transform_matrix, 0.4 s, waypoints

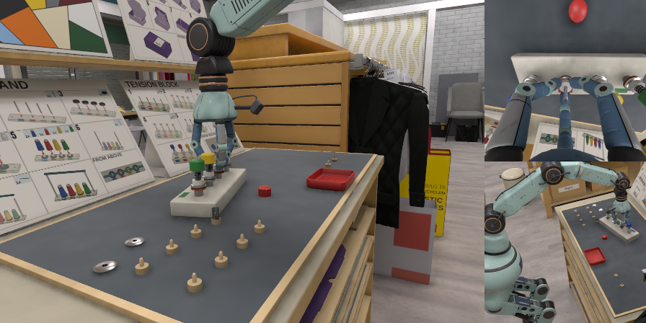R 612 -66 74, 0 0 -100, 23 97 0, 16, tips 0 -16 147, 15 8 147, -14 8 146. Base. Camera 228 502 221, 48 -85 -21, -87 -49 -4
matrix: -0.973 0.229 0.003 0.612 0.229 0.973 0.003 -0.066 -0.002 0.004 -1.000 0.074; gripper: 0.016; thumb: 0.000 -0.016 0.147; index: 0.015 0.008 0.147; middle: -0.014 0.008 0.146
base: 0.000 0.000 0.000

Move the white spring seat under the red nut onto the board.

matrix: -0.973 0.229 0.003 0.612 0.229 0.973 0.003 -0.066 -0.002 0.004 -1.000 0.100; gripper: 0.002; thumb: 0.000 -0.012 0.145; index: 0.011 0.006 0.145; middle: -0.010 0.006 0.144
